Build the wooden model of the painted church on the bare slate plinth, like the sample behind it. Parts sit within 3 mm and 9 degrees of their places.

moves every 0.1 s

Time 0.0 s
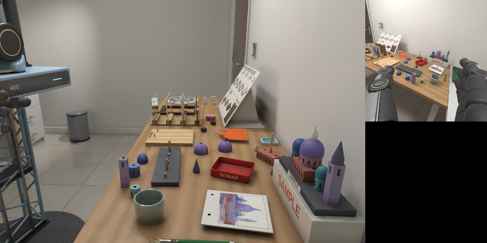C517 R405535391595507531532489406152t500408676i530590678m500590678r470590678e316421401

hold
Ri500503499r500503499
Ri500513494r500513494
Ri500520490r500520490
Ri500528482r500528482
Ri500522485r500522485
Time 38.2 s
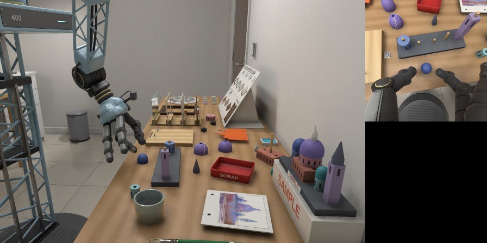C517 R458585462554583486475500403046t500464676i530624657m500534678r470625657e445429415

hold
hold
R502508499
R505516498
R507522498
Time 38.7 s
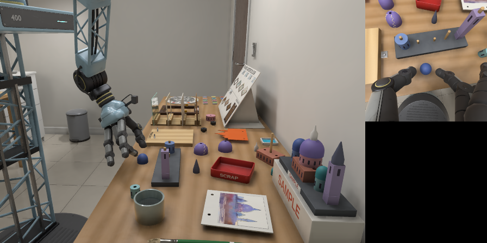C517 R460589462554583486475500403046t500464676i530624657m500534678r470625657e446432415

R508524498
R506521499
R504516499
hold
hold
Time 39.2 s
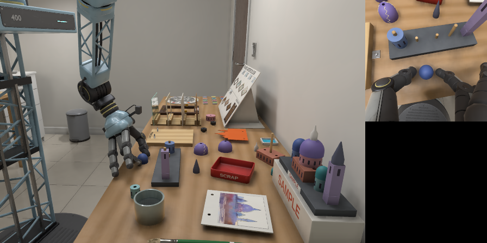C517 R462597461554583486475500403046t500464676i530624657m500534678r470625657e447440415

R500501499
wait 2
R500500500t500503500m500496500
R500499500t500506500m500495500
Rt500510500m500495500
R500499500t500504500m500495500
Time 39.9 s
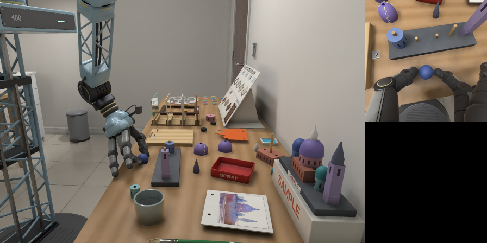C517 R462597461554583486475500403036t500470676i530624657m500529678r470625657e446439415

R500499500t500504500m500495500
Rt500501500m500498499
Rt500504499i500496503m500494498r500496503
Rt500506498i500493506m500492497r500493506
Ri500492506r500492506
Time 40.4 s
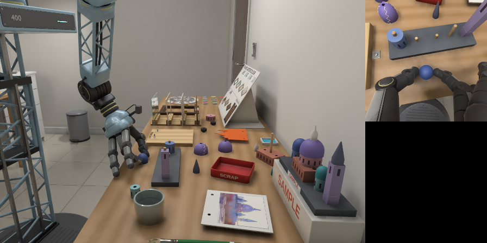C517 R462596461554583486475500403032t500472675i530620661m500527678r470620660e447439415

R500498500i500492506m500492498r500492506
R500490500i500492506r500492506
R502480502500499500500t500505499i500492505r500492505
R509469508500497500500i500492505r500492505
R518465516500495500500i500492505r500492505
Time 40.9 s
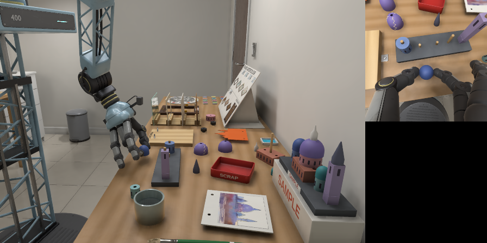C517 R464587463554583488477500403032t500472675i530608669m500527678r470608669e446432416

R528471524499494500500i500492504r500492504
R534481528499493500500i500493504r500493504
R530489525500493500500i500493504r500493504
R521493517500495500500
R510496508i500495503r500495503
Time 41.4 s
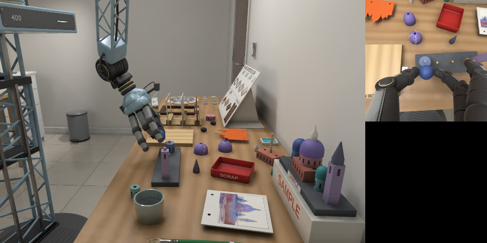C517 R477580475555583492487499401032t500472675i530598674m500527678r470598674e451419427

R503499503500499500500
R501500500
hold
hold
hold
R506500499
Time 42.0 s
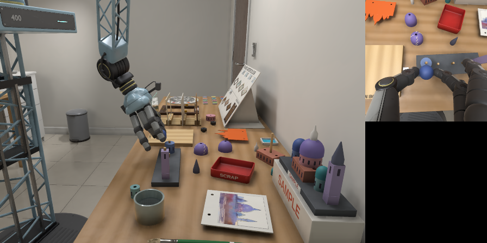C517 R478579475555583493488499401032t500472675i530596676m500527678r470596676e452419428

R512500499
R516500499
R515501499
R512500499
R507501499
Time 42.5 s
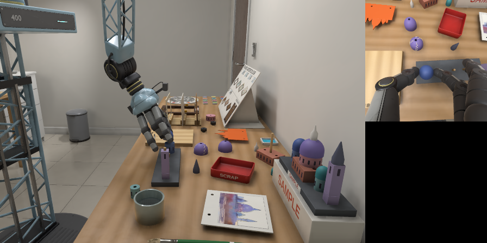C517 R484580474555583492488499401032t500472675i530596676m500527678r470596676e452417430

R503502500
R501504500
R500505499
R500507499
R500507500
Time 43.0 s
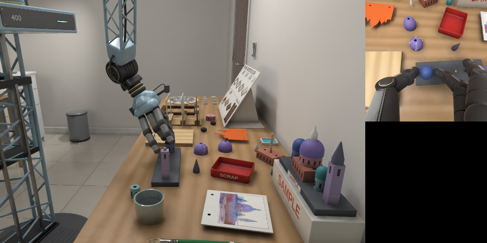C517 R485582474555583492488499401032t500472675i530596676m500527678r470596676e453419430

R500507500
hold
hold
hold
Rt500503499m500496499r500499500
R500499500t500501500m500499500r500499500
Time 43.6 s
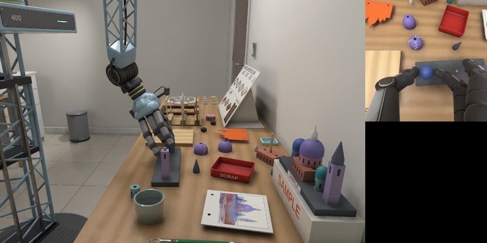C517 R485584474555583492488499401032t500472675i530596676m500528678r470595676e453421429

Rt500499500m500501500r500501500
Rr500501500
Rt500498500m500501500
Rt500498500
Rt500494500i500502499m500505500r500502499
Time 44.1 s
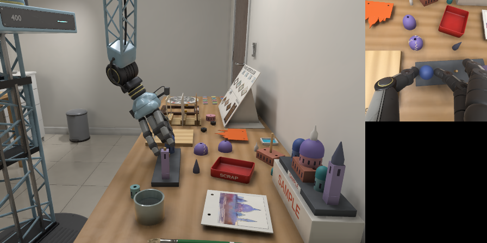C517 R485584474555583492488499401036t500470676i530596676m500529678r470596676e453421429

Ri500515492r500515492
Rt500495500i500517491r500519489
Ri500516490r500518489
Ri500514489r500514490
R500495500t500504500i500513489m500496500r500511491
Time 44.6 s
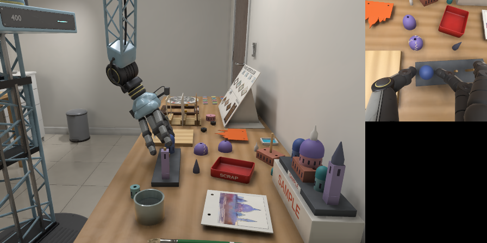C517 R485583474555583492488499401046t500464676i530617663m500534678r470619662e453421429

R499485500m500495500
R502472497500498501500m500495500r500504496
R505460491500496502500t500504500m500495500
R512460480500493504500t500501500i500501500m500497499r500503497
R520470467500489507500t500505499i500498502m500493498r500501499
